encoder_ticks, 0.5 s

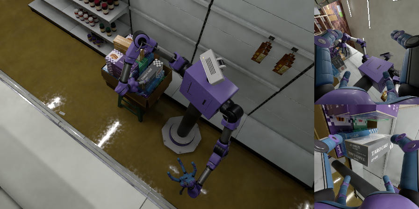R joints -38 142 110 -82 106 16, 298 -471 1055, -75 -18 -64, -61 58 54, 176, tips 0 -97 179, 97 0 179, 0 98 179, -98 0 179. L joints 13 22 57 -86 146 -125, 506 296 1016, -1 -74 67, 48 59 65, 175, tips 0 97 179, 98 0 179, 0 -98 179, -98 0 179. Camera 803 264 2510, -31 -29 -91, -76 65 5
1619,3660,3305,1120,3259,2224,176,0,-97,179,97,0,179,0,98,179,-98,0,179,2197,2302,2691,1067,3705,627,175,0,97,179,98,0,179,0,-98,179,-98,0,179

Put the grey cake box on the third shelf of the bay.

1620,3622,3327,1086,3254,2253,176,0,-98,179,98,0,179,0,98,179,-97,0,179,2197,2301,2690,1066,3706,626,176,0,97,179,98,0,179,0,-98,179,-98,0,179
